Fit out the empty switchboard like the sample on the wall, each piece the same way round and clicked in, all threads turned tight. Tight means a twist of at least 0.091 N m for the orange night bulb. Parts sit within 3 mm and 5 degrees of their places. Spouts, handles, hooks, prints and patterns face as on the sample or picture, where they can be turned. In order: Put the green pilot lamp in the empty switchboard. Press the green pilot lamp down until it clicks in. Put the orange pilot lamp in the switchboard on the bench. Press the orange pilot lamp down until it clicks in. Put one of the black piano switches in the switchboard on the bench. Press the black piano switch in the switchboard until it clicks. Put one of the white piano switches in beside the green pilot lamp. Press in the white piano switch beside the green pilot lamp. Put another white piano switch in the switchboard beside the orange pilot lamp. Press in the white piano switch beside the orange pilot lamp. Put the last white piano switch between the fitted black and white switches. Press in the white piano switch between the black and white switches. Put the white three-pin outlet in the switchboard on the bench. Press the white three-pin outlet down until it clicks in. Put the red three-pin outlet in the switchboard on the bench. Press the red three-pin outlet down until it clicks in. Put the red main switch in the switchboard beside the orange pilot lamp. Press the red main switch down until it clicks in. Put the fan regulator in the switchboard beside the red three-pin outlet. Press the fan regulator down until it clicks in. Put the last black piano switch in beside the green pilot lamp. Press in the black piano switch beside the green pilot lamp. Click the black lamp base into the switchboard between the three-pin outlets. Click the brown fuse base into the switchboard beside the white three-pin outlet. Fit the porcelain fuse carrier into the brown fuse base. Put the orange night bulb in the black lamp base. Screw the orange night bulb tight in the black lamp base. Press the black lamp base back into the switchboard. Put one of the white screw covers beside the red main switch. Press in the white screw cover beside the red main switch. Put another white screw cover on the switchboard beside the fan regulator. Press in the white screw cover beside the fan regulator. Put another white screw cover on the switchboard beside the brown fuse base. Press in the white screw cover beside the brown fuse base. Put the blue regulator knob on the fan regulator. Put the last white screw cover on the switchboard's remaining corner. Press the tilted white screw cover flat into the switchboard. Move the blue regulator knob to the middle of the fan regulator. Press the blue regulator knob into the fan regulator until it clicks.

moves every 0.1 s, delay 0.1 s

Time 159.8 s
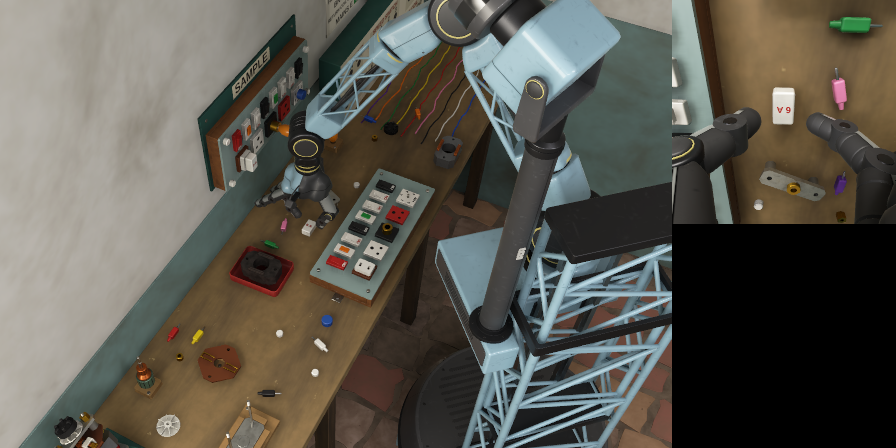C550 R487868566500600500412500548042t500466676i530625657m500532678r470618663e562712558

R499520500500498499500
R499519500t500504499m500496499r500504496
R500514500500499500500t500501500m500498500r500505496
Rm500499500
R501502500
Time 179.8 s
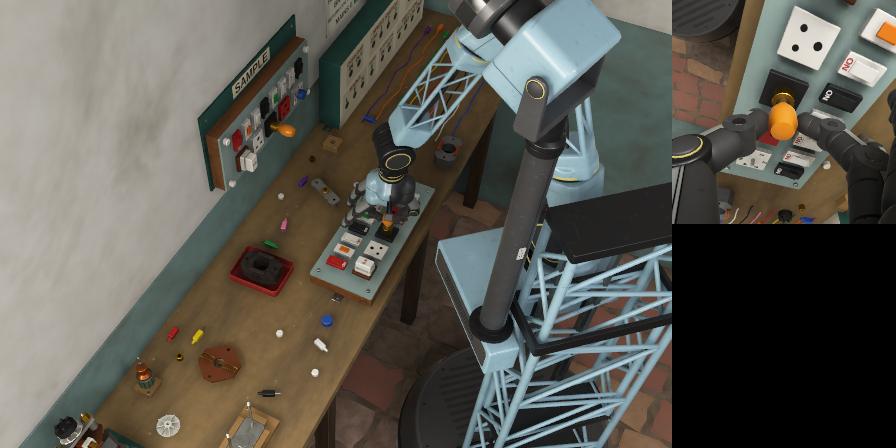C550 R536858557504599513406500533022t500475675i530600675m500521677r470595676e590690536

R499502501500553500500
R499503501500554500500
R499503501500555500500
R500502501500555500500
R500502501500555500500
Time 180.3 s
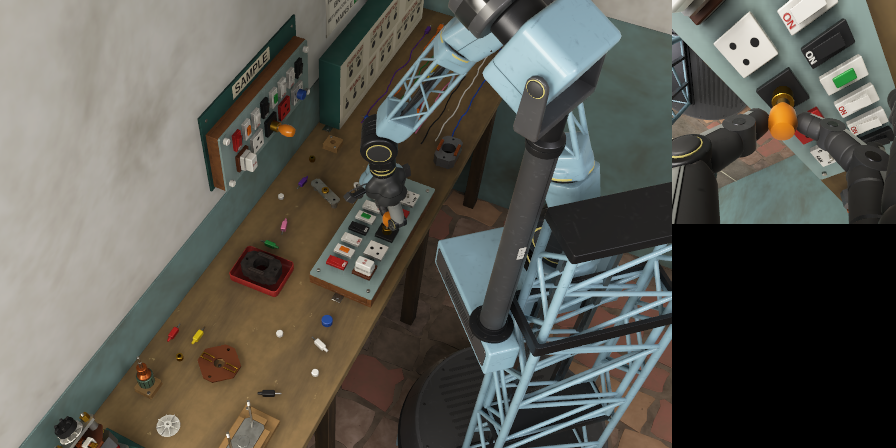C550 R536858557514599503478500598022t500475675i530600675m500521677r470595676e585692536

R500502501500555500500
R500502501500555500500
R501502500500555500500
R501502500500556500500
R501502500500556501500
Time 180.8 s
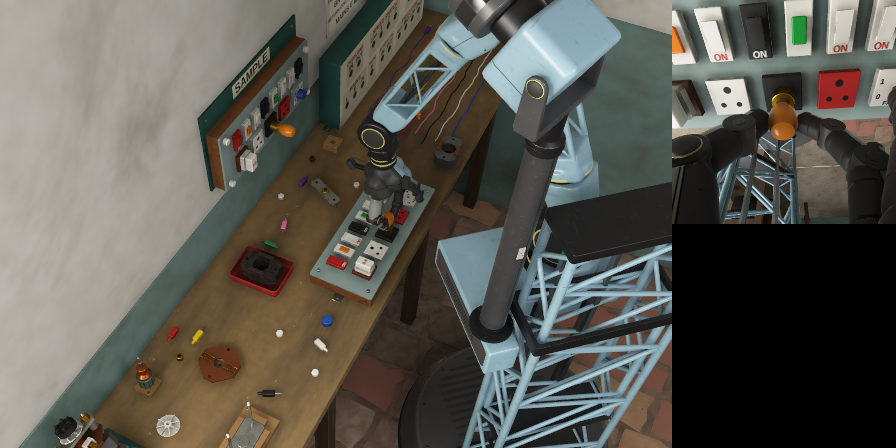C550 R536858557510599490573499568022t500475675i530600675m500521677r470595676e584692535

R501503500500555501500
R501502500500555500500
R501502499499555500500
R501503499499555500500
R501502499500548500500
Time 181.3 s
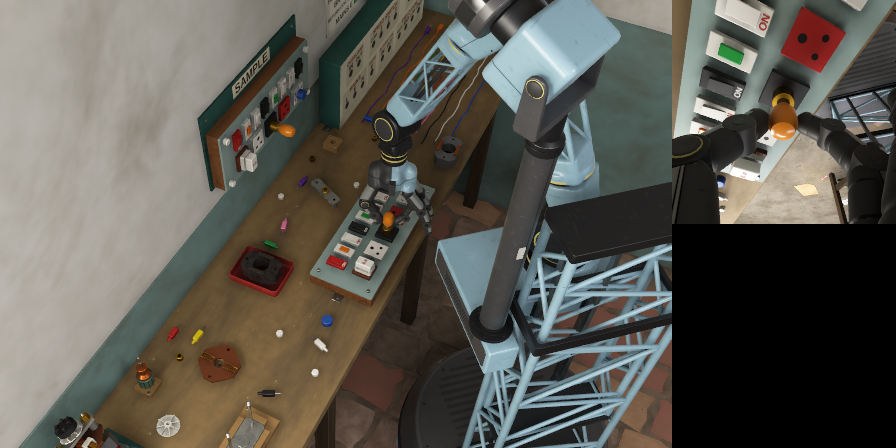C550 R536858557496599486596500471022t500475675i530600675m500521677r470595676e586691531

R501502499500537500500
R501502499500523500500
hold
R501502499500502500500
hold
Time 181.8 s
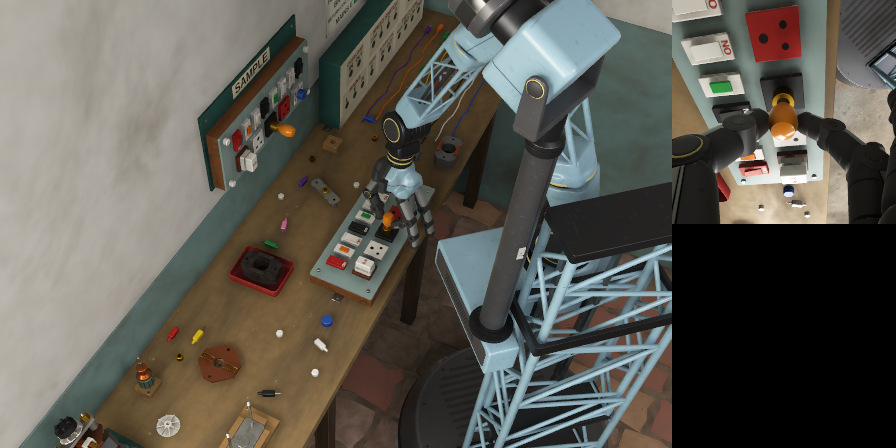C550 R536858557491599489579500438022t500475675i530600675m500521677r470595676e587690529

Rm500492498
Rt500503499m500496499
Rt500499500m500499500
Rm500501500
hold
Rt500499500m500502500
Rm500502500
Rt500497500m500504500
Rt500497500m500503500
Rt500497500
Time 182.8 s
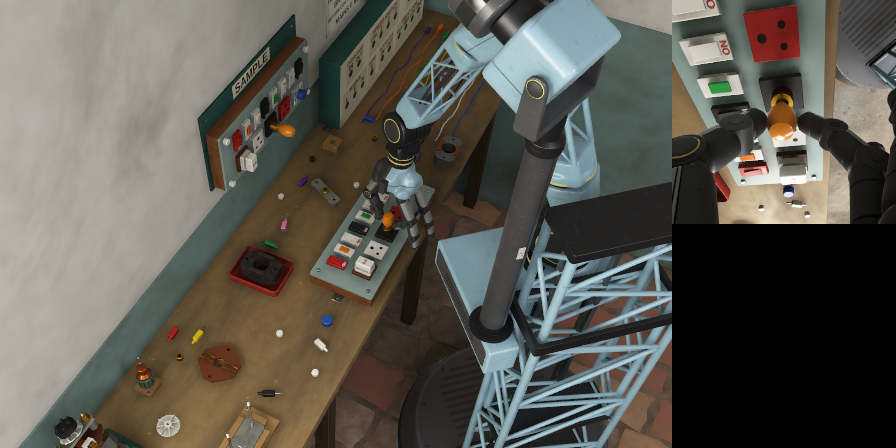C550 R536858556491599489579500438030t500471676i530600675m500524678r470595676e587690529

Rt500499500i500508495m500502500r500510495
R500501500500493500500i500514491m500502500r500517491
R500501501500482500500i500515490r500517490e503501505
R500501501501468500500i500514490r500516489
R500501501501456500500i500512491m500501500r500514489
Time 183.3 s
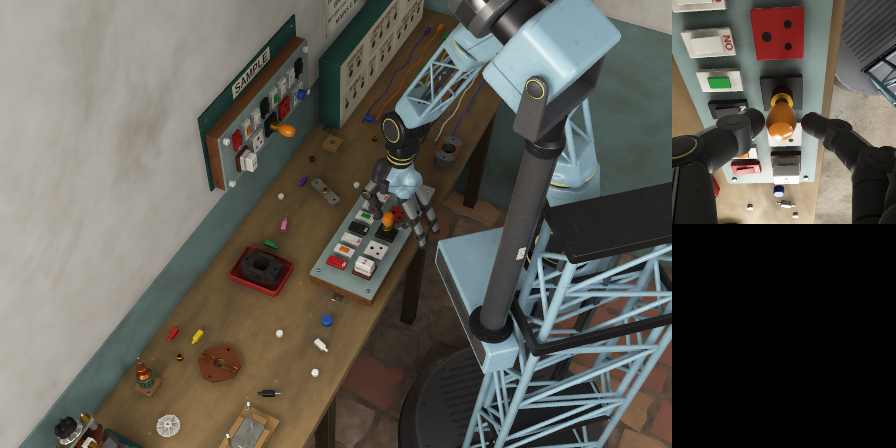C550 R536858557494599488589500454034t500470676i530614666m500527678r470611668e587690531

R499501501501450500500i500508493r500511492
R499501501501448500500i500504496r500507495
R499501501501447500500i500503497
R499501500501448500500i500503497
R499501500501448500500i500503497r500500499
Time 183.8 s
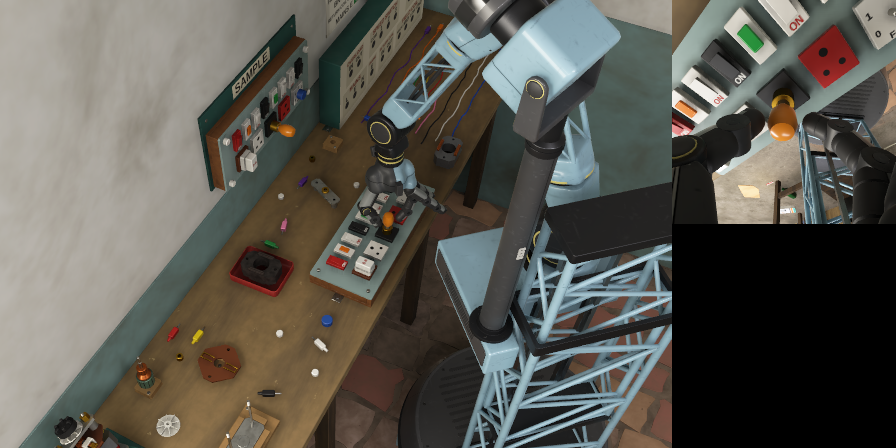C550 R536858557506599489588500548035t500470676i530620661m500528678r470624658e585692534

R500500500501448501500i500503497
R500500500501448501500i500503497r500503497
R499501500500448501500i500503497r500503497e507498504
R499501500500448501500r500503497
R500501500500448501500i500507494r500503497
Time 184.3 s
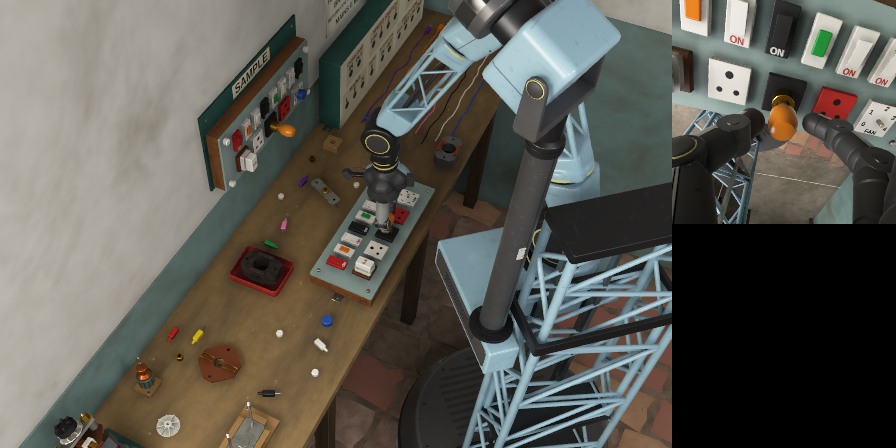C550 R536858557510599499507500600035t500470676i530618663m500528678r470621661e586692536

R500500499500448501500r500503497
R500501499499449501500i500508493r500503497
R500501500499452501500i500503497
R500501500499454501500r500503497
R500501499499455500500r500503497
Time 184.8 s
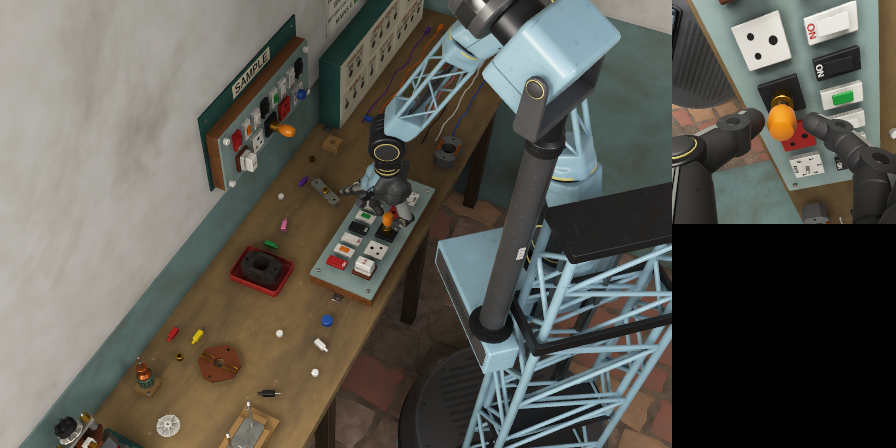C550 R535858557505600506422500562035t500470676i530625657m500528678r470618663e591691538

R501501500499455500500r500503497
R500501500499456500500r500504496e513499510
R501501500499457500500
R501501500499457500500r500506495
R500501500499457500500
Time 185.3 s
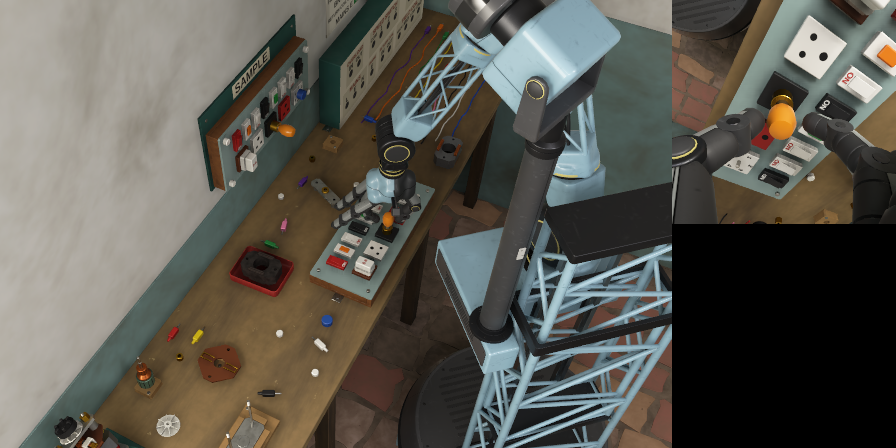C550 R535858557499600506402500482035t500470676i530625657m500528678r470615665e597691544

R500501500499457500500
R500501500499456500500r500505496
R500501500499455499500r500505496e515506524
R501501500500455499500r500505496
R500501500500454499500r500504496
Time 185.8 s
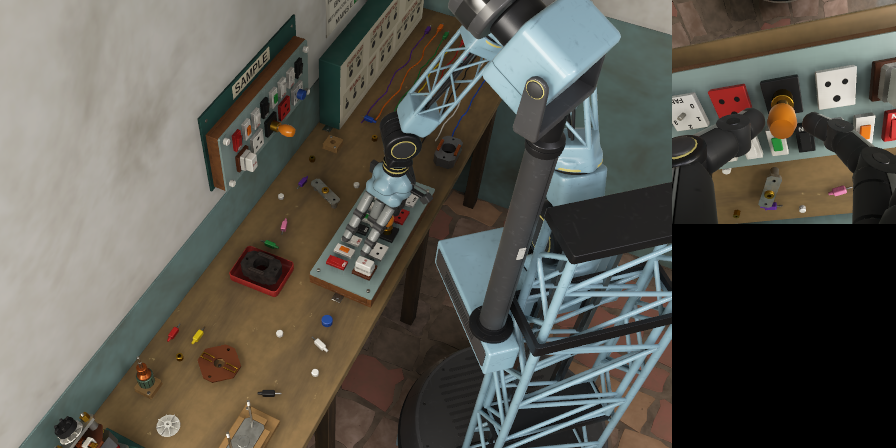C550 R535858557496600502449500414035t500470676i530625657m500528678r470621660e604694555

R501501499500453499500r500503497e517512532
R500502500499452499500
R501502501500452499500
R500501501500451499500
R500501500500450499500
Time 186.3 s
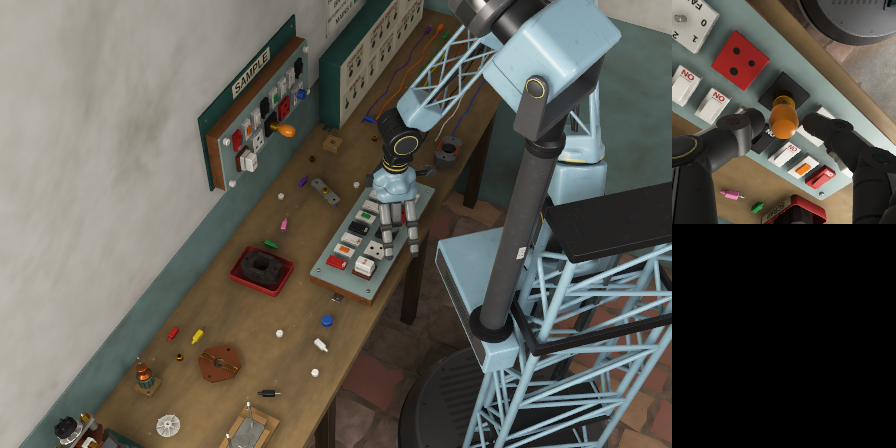C550 R536858556497600499537500407035t500470676i530625657m500528678r470624657e612703574

R501501501501451499500
R501501500501452500500
R500501499501452500500
R500502501501453499500
R500501500501454499500
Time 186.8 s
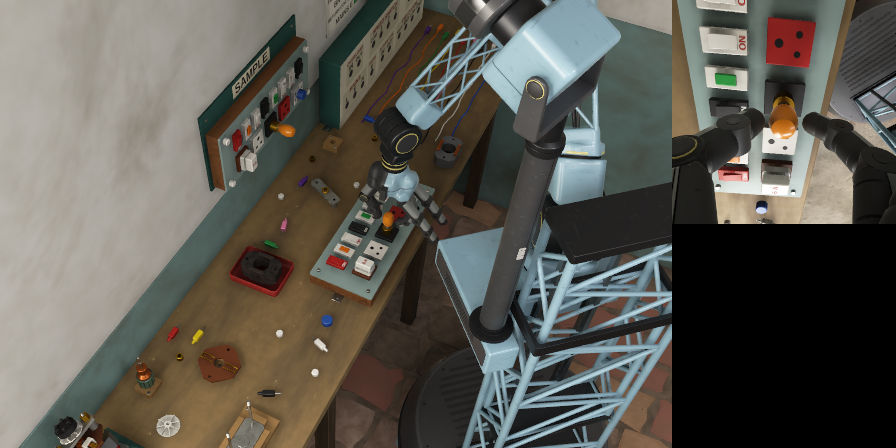C550 R536858557499600499597500475035t500470676i530625657m500528678r470625657e619716591

R500501500501461500500
R501501501501470500500
R500501500501483500500
hold
hold
